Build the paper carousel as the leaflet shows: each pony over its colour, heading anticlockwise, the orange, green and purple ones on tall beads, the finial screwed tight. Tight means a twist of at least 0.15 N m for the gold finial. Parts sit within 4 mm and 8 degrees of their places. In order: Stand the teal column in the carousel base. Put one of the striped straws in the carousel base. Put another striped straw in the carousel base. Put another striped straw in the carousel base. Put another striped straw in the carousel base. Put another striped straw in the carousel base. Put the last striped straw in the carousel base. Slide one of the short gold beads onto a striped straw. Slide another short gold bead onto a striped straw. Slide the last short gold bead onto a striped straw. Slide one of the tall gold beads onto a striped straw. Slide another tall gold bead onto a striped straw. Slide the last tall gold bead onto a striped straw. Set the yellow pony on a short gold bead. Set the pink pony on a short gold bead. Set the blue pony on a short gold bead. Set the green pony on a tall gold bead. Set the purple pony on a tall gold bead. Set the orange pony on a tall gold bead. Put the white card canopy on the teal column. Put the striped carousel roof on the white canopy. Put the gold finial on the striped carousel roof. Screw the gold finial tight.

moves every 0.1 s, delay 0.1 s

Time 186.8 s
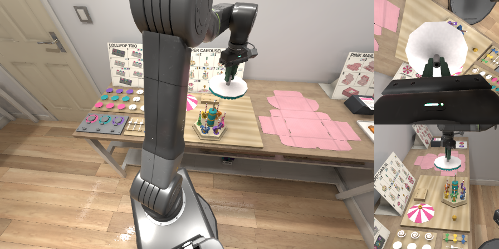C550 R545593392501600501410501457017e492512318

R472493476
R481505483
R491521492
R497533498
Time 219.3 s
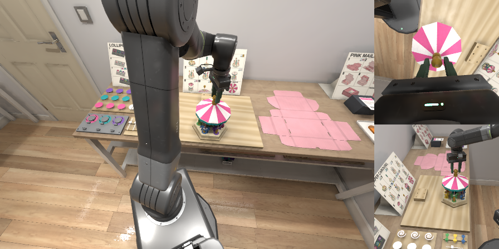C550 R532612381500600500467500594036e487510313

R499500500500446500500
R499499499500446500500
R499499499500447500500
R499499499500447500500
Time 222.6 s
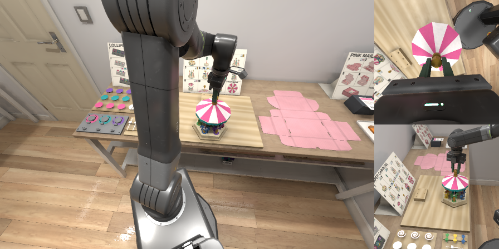C550 R532612381500600500448500414026e487510313

R499500499500554500500
R499500499500553500500
R499500499500553500500
R499500499500554500500
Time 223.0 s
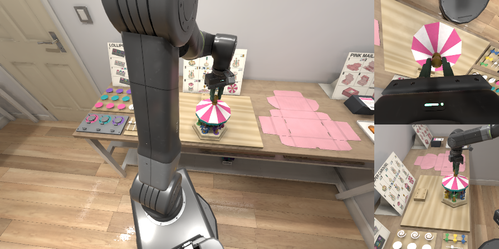C550 R532612381500600500403500477026e487510313

R499500499500554500500
R499499499500553501500
R499499499500553501500
R499500499500554500500
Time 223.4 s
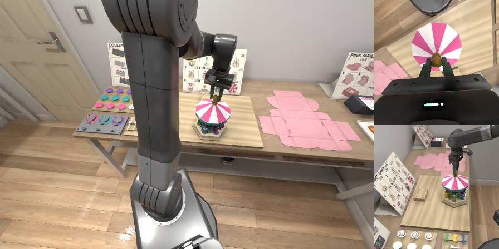C550 R532612381500600500416500554026e487510313

R499500499500554500500
R499500499500554500500
R499500499500553500500
R499500499500553500500
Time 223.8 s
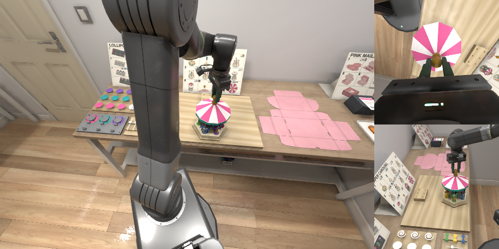C550 R532612381500600500481500598026e487510313

R499500499500554500500
R499500499501554500500
R499500499501553500500
R499500499500553500500
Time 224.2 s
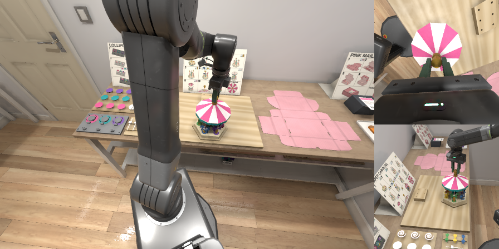C550 R532612381500600500557500582026e487510313

R499499499500554500500
R499499499500553500500
R499500499500546500500
R499500499500536500500
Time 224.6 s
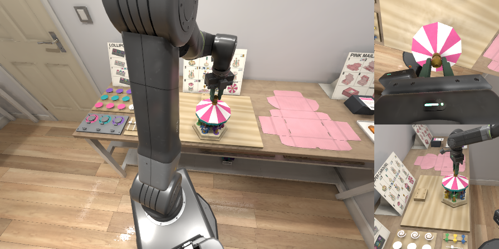C550 R532612381500600500599500517026e487510313

R499499499500521500500
hold
hold
hold
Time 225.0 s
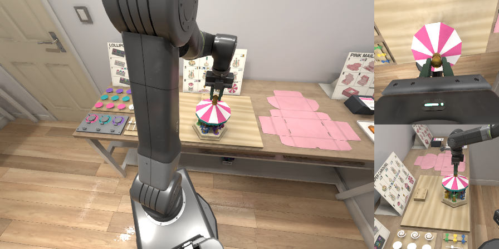C550 R532612381500600500599500483026e487510313

R499499499500500500515
R499499499500500500510
hold
hold
hold
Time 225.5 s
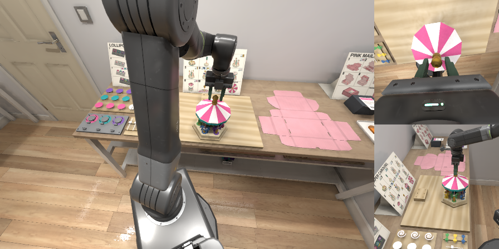C550 R532612381500600500599500483041e487510313

hold
R499500500501492500500
R499500500501478500500
R500499499500465500500
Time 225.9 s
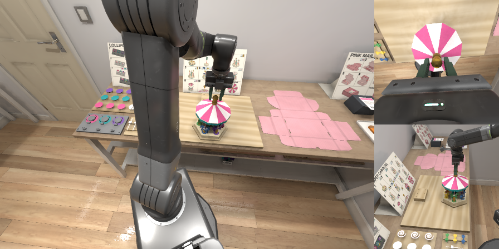C550 R532612381500600501600500492036e487510313

R500499499500454500500
R499500499500449500500
R499500499500447500500
R499499499500446499500
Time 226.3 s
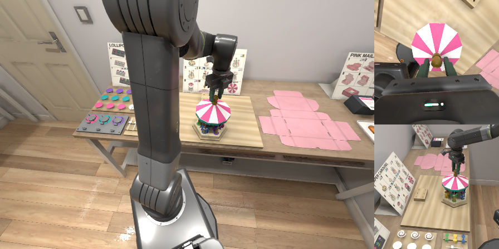C550 R532612381500600500582500557036e487510313

R499499499500447499500
R499499499500447500500
R500500500500447500500
R500500500500447500500
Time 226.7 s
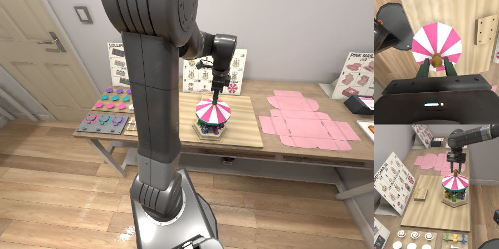C550 R532612381500600500517500599036e487510313

R499499499500446500500
R499499499500446500500
R499499499500447500500
R499500499500447500500
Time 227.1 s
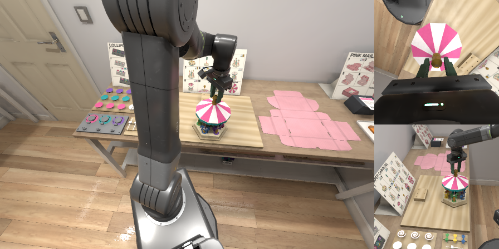C550 R532612381500600500441500581036e487510313

R499500499500447500500
R499499499500447500500
R499499499500446500500
R499499499500446500500
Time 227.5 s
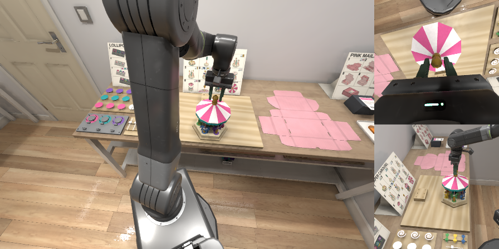C550 R532612381500600500401500514036e487510313

R500500499500447500500
R500500500501447500500
R499499500501447499500
R499499499500447499500
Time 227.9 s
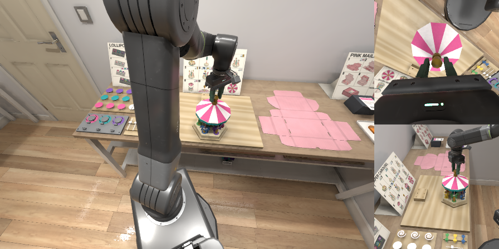C550 R532612381499600500421500439036e487510313

R499499499500446500500
R499500499500451500500
R499500499500458500500
R499499499500471500500
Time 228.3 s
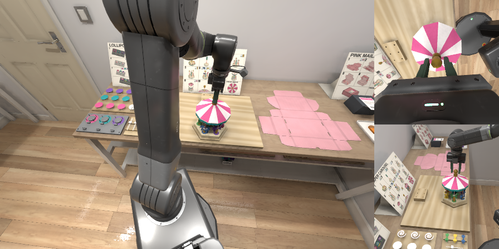C550 R532612381500600500483500401036e487510313

R500499499501487500500
hold
hold
R499499500
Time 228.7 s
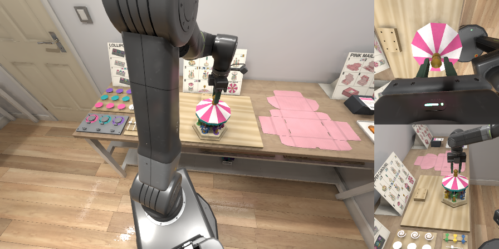C550 R532612381499600501502501400036e487510313

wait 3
R499499500
hold
hold
R499500499
R499500499500500500483
hold
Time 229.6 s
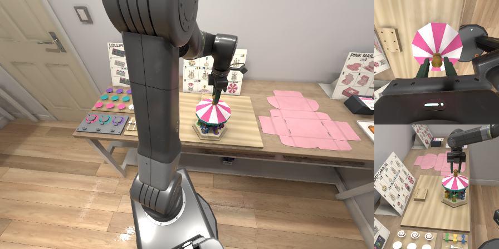C550 R532612382500600501502501400036e487510313

hold
hold
hold
hold
R499499500500502500491
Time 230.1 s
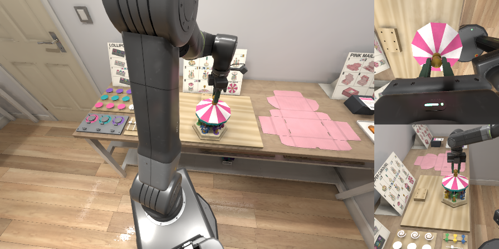C550 R532612382499600501502501400026e487510313

R499499500500514500500
R499499500500528500500
R499499499500540500500
R499499499500548500500
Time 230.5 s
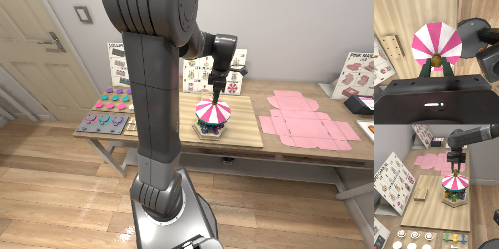C550 R532612382500600501481500402026e487510313

R499499500499552500500
R499499500499553500500
R499499499500553500500
R499499499500552501500
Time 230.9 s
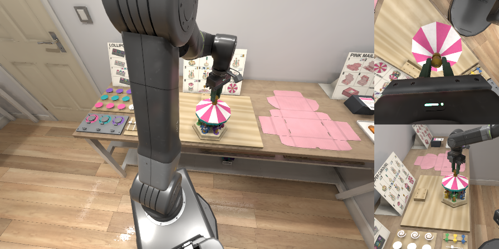C550 R532612382500600500419500441026e487510313

R499499499500552501500
R499499499500553501500
R499499499500553501500
R499499499500552501500
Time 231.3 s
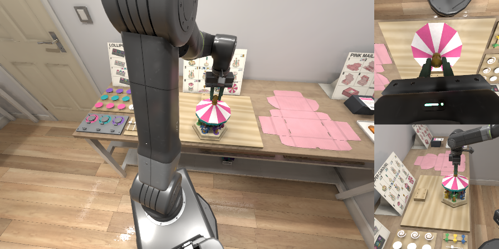C550 R532612381500600500401500515026e487510313

R499499499500552501500
R499499499500553501500
R499499500500553501500
R499499500500552501500
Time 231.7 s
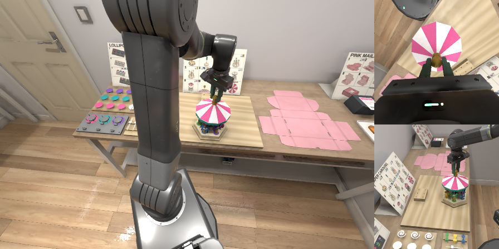C550 R532612381500600500441500581026e487510313

R499499499501552500500
R499499499501553500500
R499499500500553500500
R499499500500552500500
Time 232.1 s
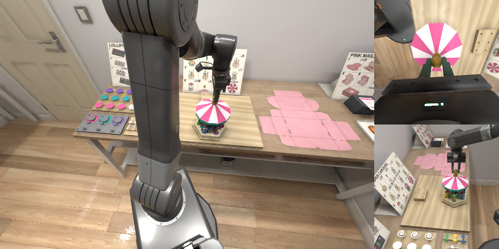C550 R532612381500600500515500599026e487510313

R499499499501552500500
R499499499501552500500
R499499500500546500500
R499499500500540500500
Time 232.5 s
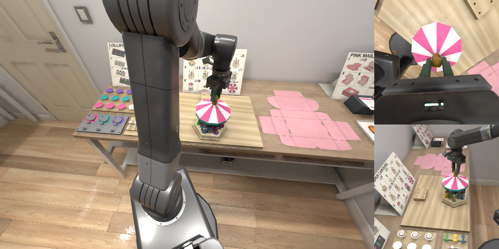C550 R532612381500600500580500560026e487510313

R499499499500534500500
R499499499500529500500
R499499499500525500500
R499499499500521500500
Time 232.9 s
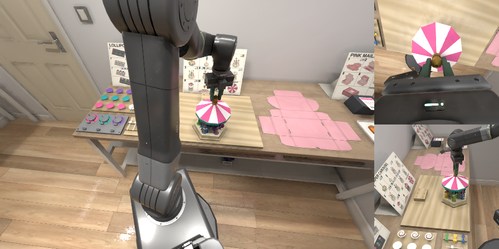C550 R532612381500600500599500514027e487510313

R499499499500513500500
R499499499500506500500
hold
hold
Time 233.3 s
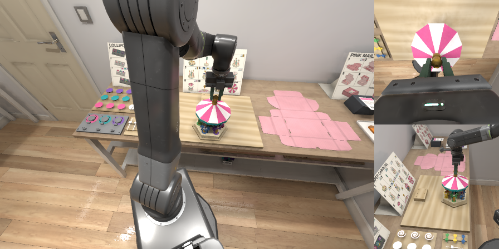C550 R532612382500600500600500494026e487510313

hold
hold
hold
R499499498
hold
hold
R499499498500501500516
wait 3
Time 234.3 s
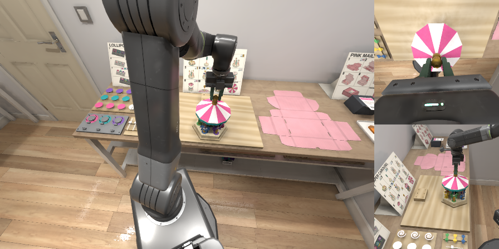C550 R532612381500600500600500494030e487510313

hold
hold
R499495500
R499486500
R499474499
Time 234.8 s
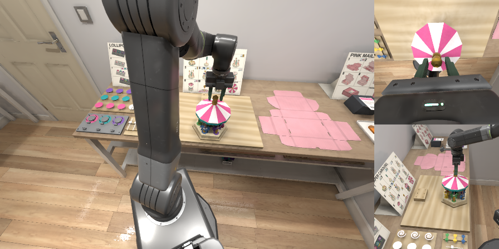C550 R532612381500600500600500493042e487510313

R499463499
R499457499
R499457499
R499463499
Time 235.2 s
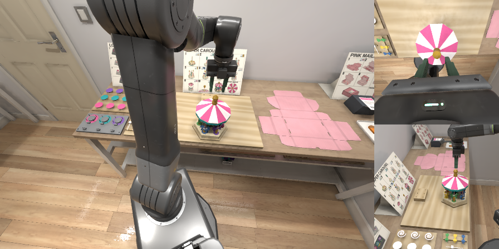C550 R532597381500600500600500493042e485508307

R499472499
R500484500
R500493500
hold
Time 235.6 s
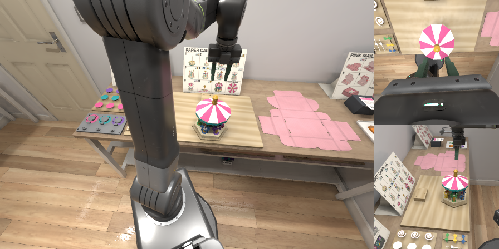C550 R532585381500600500600500493042e484508305

R499500499
hold
hold
hold
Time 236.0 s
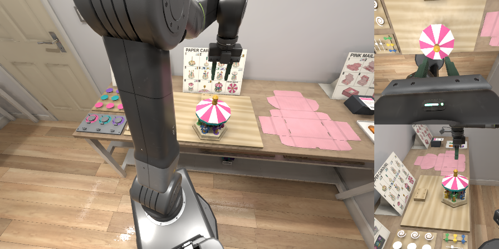C550 R532585381500600500600500493042e484508304

hold
hold
hold
hold
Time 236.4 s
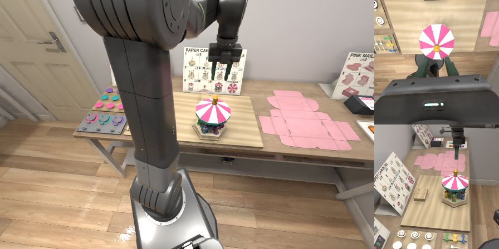C550 R532585381500600500600500493042e484508304

done
